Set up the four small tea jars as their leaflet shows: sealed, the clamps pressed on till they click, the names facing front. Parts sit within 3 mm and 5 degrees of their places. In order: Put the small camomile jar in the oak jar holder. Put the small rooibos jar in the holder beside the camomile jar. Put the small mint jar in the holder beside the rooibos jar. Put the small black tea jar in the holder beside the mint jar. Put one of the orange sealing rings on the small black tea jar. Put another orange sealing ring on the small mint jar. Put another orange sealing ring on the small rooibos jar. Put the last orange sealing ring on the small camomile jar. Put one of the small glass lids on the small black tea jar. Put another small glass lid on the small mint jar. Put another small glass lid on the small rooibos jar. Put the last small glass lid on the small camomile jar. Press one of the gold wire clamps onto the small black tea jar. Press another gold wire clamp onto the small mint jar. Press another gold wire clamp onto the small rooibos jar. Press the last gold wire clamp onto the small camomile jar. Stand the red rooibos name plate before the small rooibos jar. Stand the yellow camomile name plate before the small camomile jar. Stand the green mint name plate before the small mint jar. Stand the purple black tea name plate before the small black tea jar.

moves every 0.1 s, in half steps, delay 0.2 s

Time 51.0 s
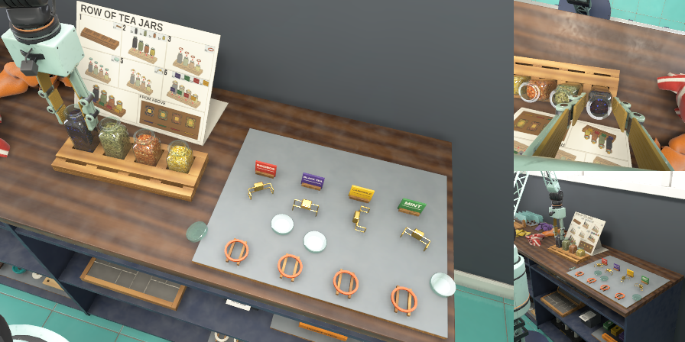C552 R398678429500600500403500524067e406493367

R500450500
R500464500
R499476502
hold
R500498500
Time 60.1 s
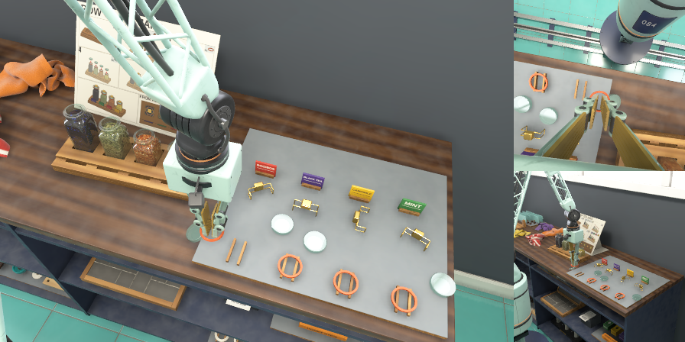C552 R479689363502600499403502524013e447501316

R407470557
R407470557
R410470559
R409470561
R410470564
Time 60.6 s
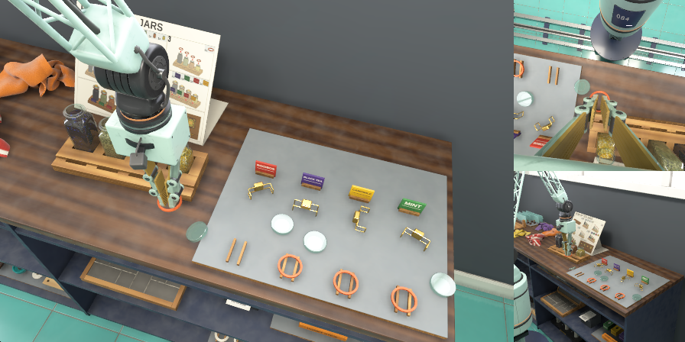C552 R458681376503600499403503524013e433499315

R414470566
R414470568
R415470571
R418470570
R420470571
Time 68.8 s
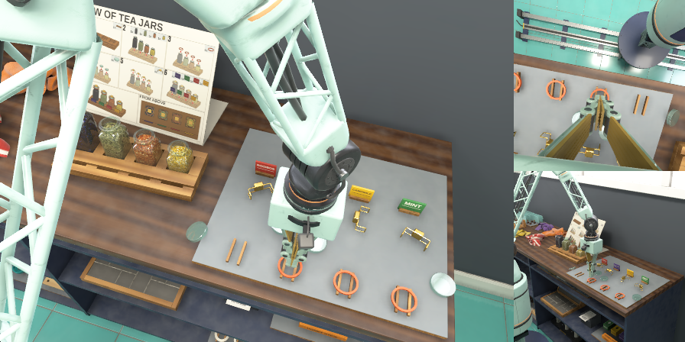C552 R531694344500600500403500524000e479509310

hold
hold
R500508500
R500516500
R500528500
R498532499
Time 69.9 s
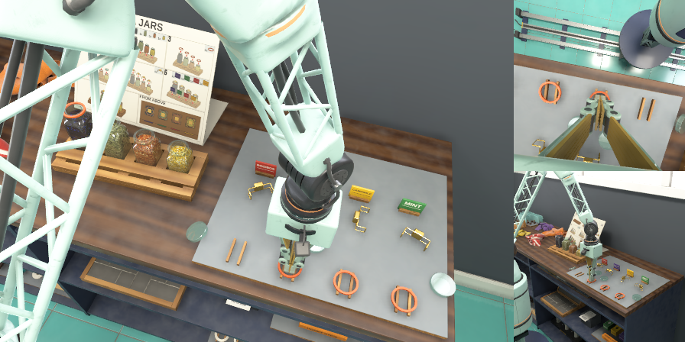C552 R530702344500600500403500524000e484512314

hold
hold
hold
hold
hold
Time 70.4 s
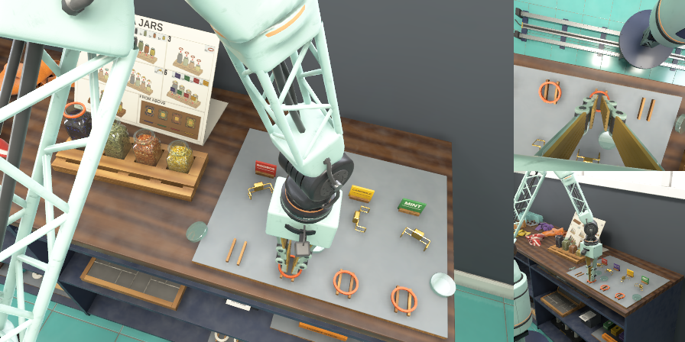C552 R530701344500600500403500524013e484512314

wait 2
R502490501
R498478503
R488460514
R471450530
R452450551
R435458569
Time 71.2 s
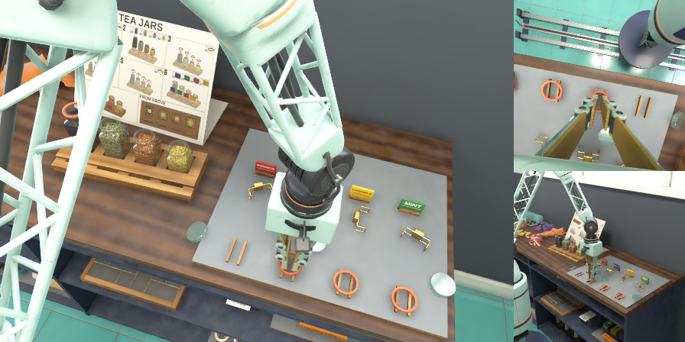C552 R529696346500600500403500524013e477509312

R423470578
R417476579
R416480578
R417480577
R415480576
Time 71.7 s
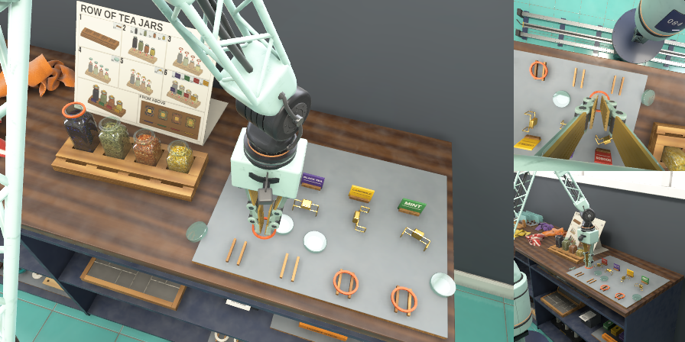C552 R511686364502600499403502524013e461504317

R410480575
R410478573
R411480571
R409480570
R407480569
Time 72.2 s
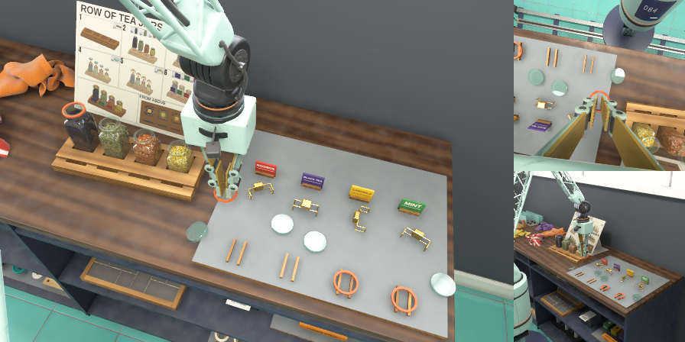C552 R489680383502600498403503524013e448503322

R405480565
R403480564
R403480564
R402480561
R402482559
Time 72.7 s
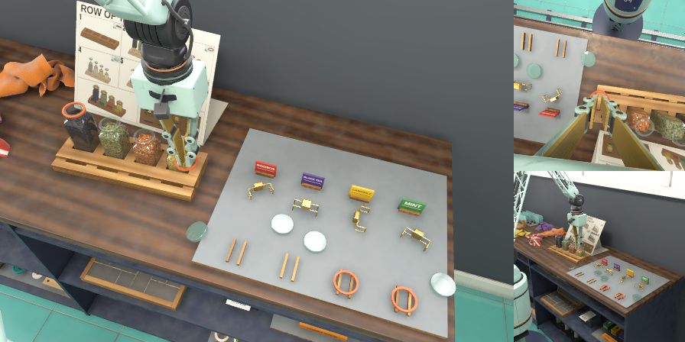C552 R464675400502600499403503524013e436503326

R400480558
R399480555
R398480552
R402482550
R408484544
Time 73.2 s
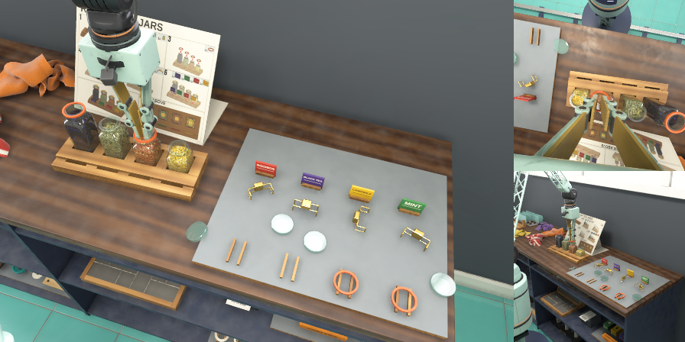C552 R436669416502600499403502524013e425503331

R426492536
R447502525
R471514514
R491520504
R502516501
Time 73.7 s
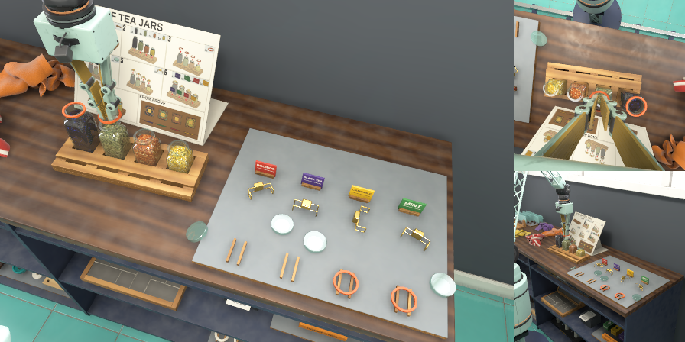C552 R420667424502600499403502524013e418505335

hold
hold
hold
R497510501
R497518501
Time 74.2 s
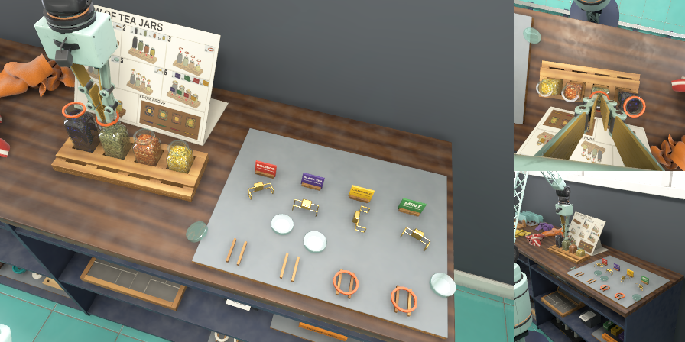C552 R420669424500600500403500524013e419506336

R499520502
R500514500
R500508500
hold
hold
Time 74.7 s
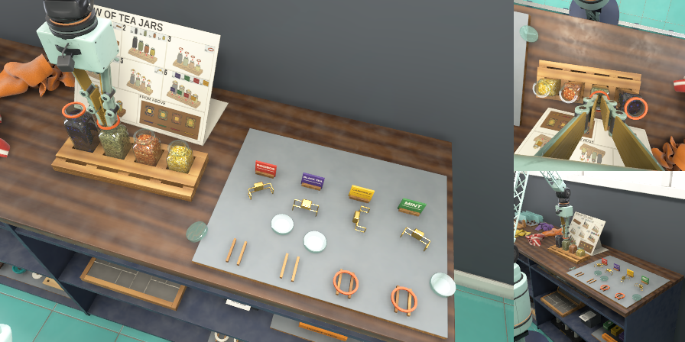C552 R419673424500600500403500524013e419507339

R500500500500500500493
R500500500500500500493
R500500500500500500494
R500500500500500500495
R500498500
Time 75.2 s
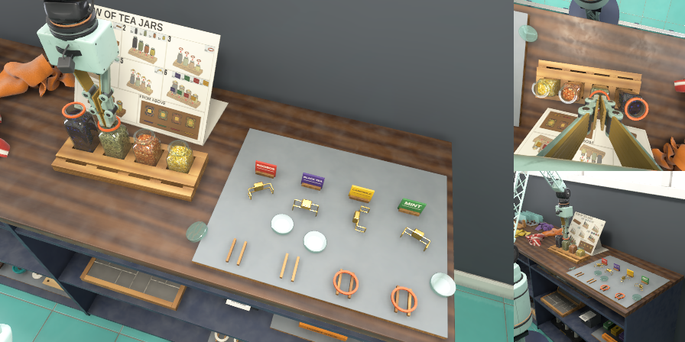C552 R419673424500600500403500524004e419507339

R500496500
R500496500500500500522
hold
hold
hold
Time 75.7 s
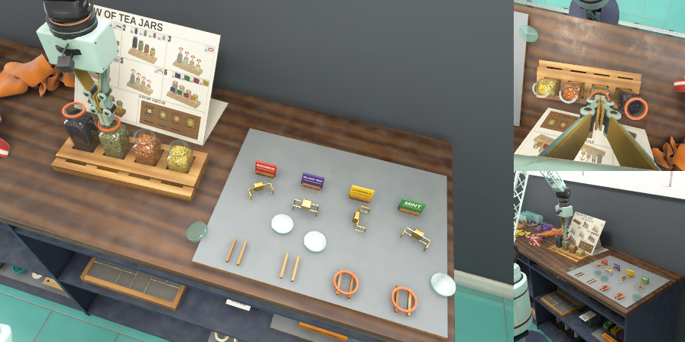C552 R419672424500600500403500524005e419507338

hold
hold
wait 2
R500488500
R504476498
R519466488
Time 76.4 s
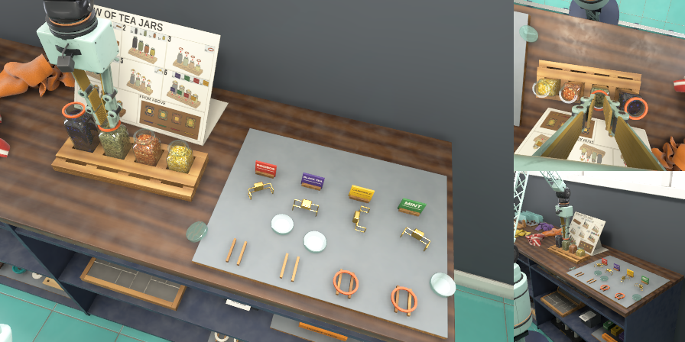C552 R419672424500600500403500524022e419506338

R539468476500500500478
R565478459
R584494447
R595510439
R599516437
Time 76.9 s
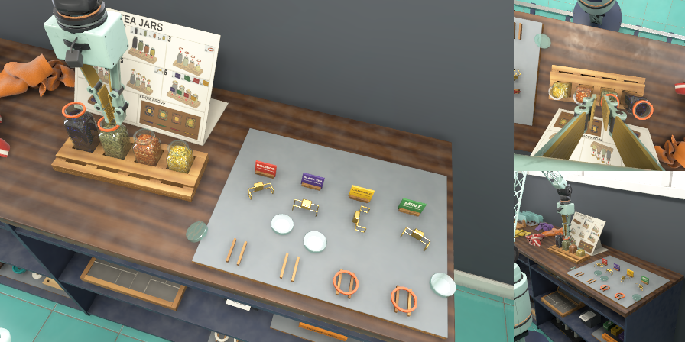C552 R432666416499600500403499524001e424502328

R600520438
R600518435
R598518439
R598520439
R599520437
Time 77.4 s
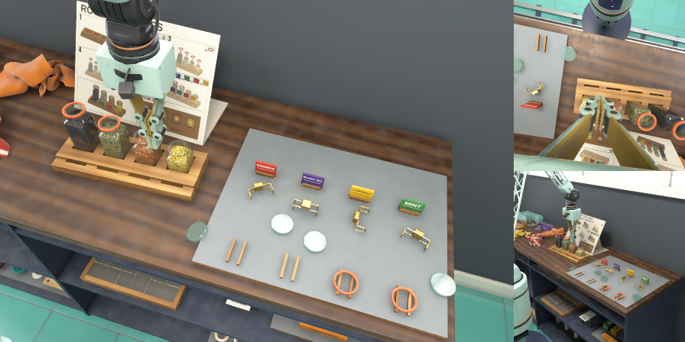C552 R457670400498600501403498524000e434501321

R599520437
R600520435
R599520437
R599520437
R599520437
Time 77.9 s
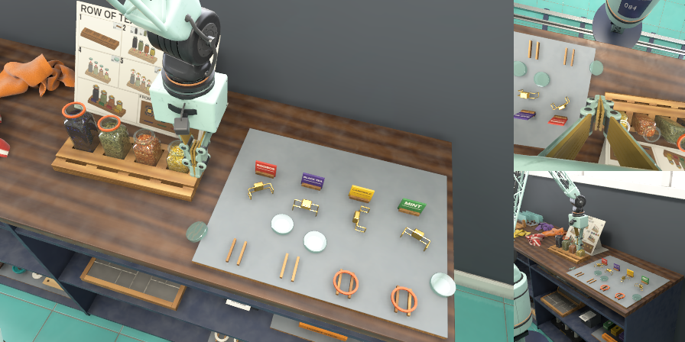C552 R482675384498600501403497524000e445501317

R601520436
R599518437
R599520437
R599520437
R601520436
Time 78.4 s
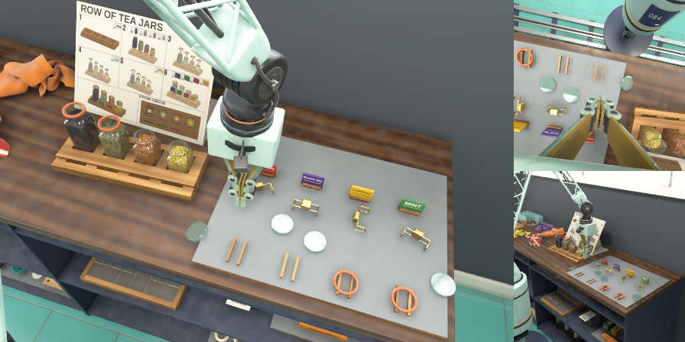C552 R508680368498600501403497524000e459503313

R601520436
R600520438
R599520437
R600520438
R600522438
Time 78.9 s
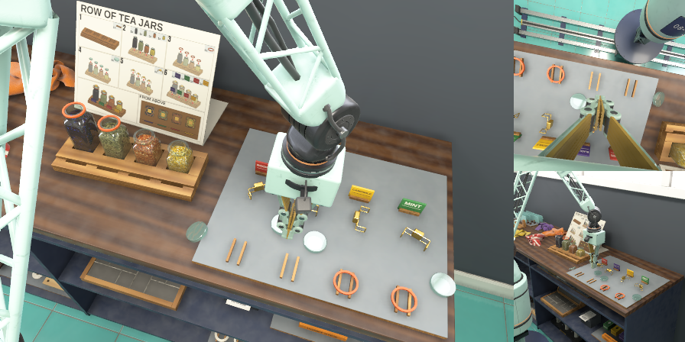C552 R533685352498600501403498524000e475507309

R598520439
R591520442
R575520453
R554522466
R529524482
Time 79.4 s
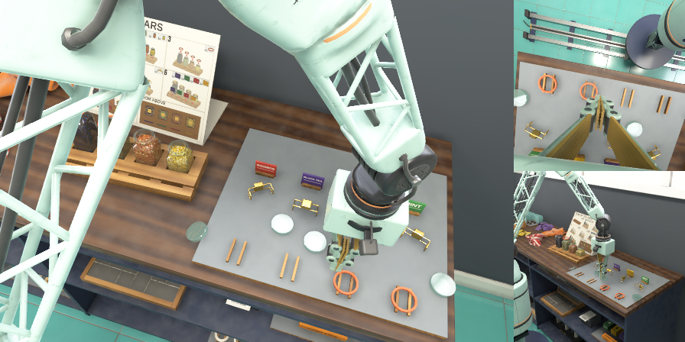C552 R557690337498600501403498524000e491513305

R510524494
R502516501
hold
hold
R500508500
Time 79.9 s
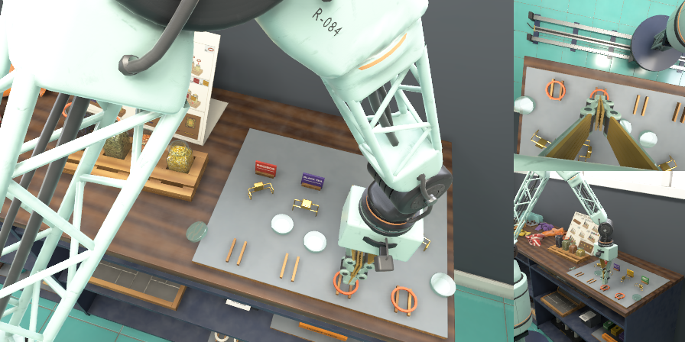C552 R560694335500600500403500524000e495515305

R500516500
R500528500
R500532500
R502530501
R502518501
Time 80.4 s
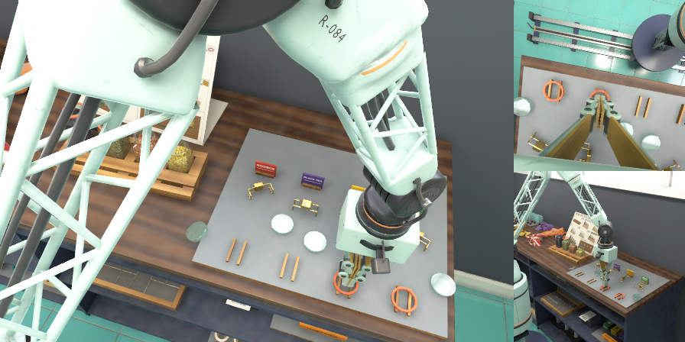C552 R560699335500600500403500524000e498518307

R500508500
R500504500500500500514
R500500500
hold
hold
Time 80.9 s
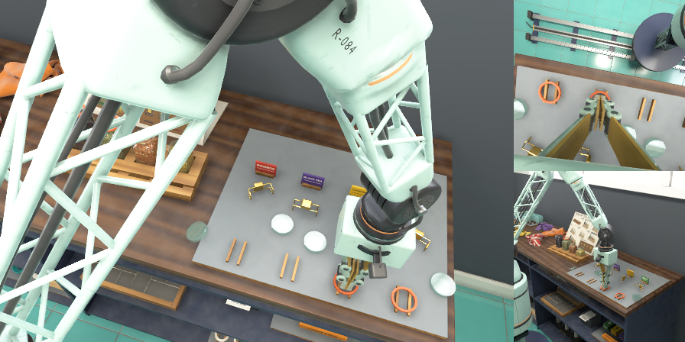C552 R560701335500600500403500524010e500519308

hold
hold
R500490500
R497478501
R485460510
R471452522
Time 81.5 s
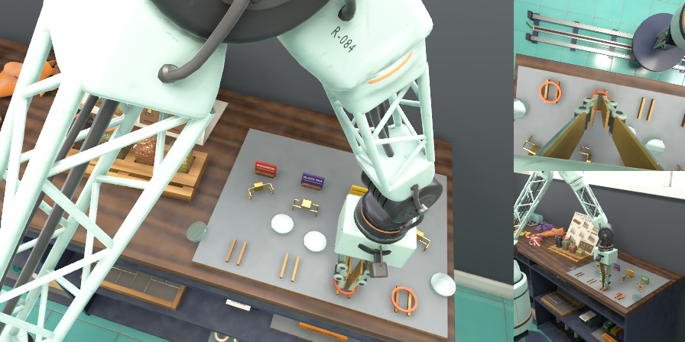C552 R560699335500600500403500524013e499518307

R446452538
R426462552
R412474560
R410480564
R407484564
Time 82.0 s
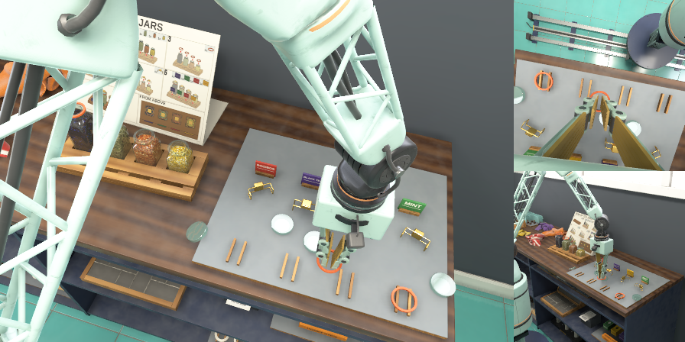C552 R545689345501600499403501524013e483510309

R407482564502500504500
R407484564
R409484565
R408486567
R407484564
